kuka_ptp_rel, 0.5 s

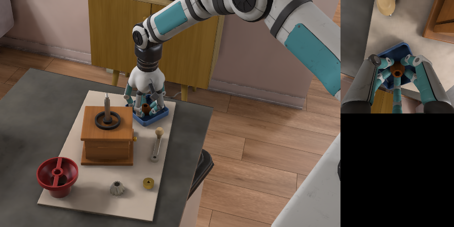R joints 11 64 69 0 47 -10, 706 -129 27, 0 0 -100, 100 -3 0, 35, tips 0 -26 147, 26 -8 147, 15 21 146, -14 20 146, -23 -7 147. Torso joints 863. Camera 68 660 868, 43 -63 -65, -78 -62 7

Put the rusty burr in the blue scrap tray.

PTP_REL {A1 -0.03, A2 -1.64, A3 0.88, A4 0.00, A5 0.75, A6 0.03}
GRIP(46.8)
SET_thumb({thumb_x 0.0, thumb_y -3.9, thumb_z 0.0})
SET_index({index_x 5.1, index_y -2.0, index_z -0.5})
SET_middle({middle_x 1.6, middle_y 3.8, middle_z -0.1})
SET_ring({ring_x -2.5, ring_y 4.7, ring_z 0.6})
SET_little({little_x -5.8, little_y -1.8, little_z 0.0})
